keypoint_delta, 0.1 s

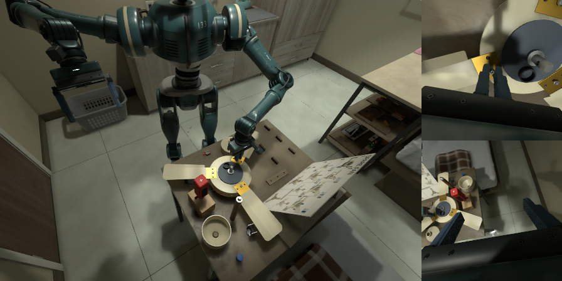R -303 369 404, 35 74 -58, -85 -1 -52, 110. L 155 735 514, 1 100 0, -85 1 -53, 10. Base. Camera 1607, 3 77 64, 100 -4 0

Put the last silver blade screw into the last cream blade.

L500504500508500505492500495 B500500500
